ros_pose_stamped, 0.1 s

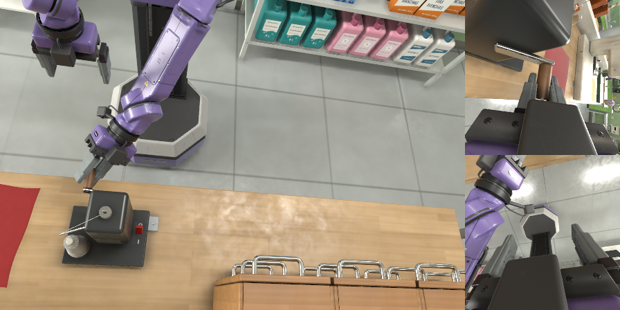R 473 -117 1166, 0 0 -100, 0 -100 0, 94. L 640 -104 995, 65 -54 -54, -1 -71 70, 21. Camera 885 82 1789, -38 17 -91, -2 98 20
right_pose: {position: {x: 0.4730, y: -0.1172, z: 1.1661}, orientation: {x: -1.000, y: 0.000, z: -0.001, w: 0.001}}
right_gripper: {position: 0.0940}
left_pose: {position: {x: 0.6403, y: -0.1045, z: 0.9946}, orientation: {x: 0.867, y: 0.129, z: 0.321, w: 0.358}}
left_gripper: {position: 0.0215}

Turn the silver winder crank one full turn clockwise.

right_pose: {position: {x: 0.4747, y: -0.1167, z: 1.1654}, orientation: {x: -1.000, y: 0.000, z: 0.000, w: 0.001}}
left_pose: {position: {x: 0.6416, y: -0.1096, z: 0.9594}, orientation: {x: 0.868, y: 0.131, z: 0.318, w: 0.359}}
left_gripper: {position: 0.0178}
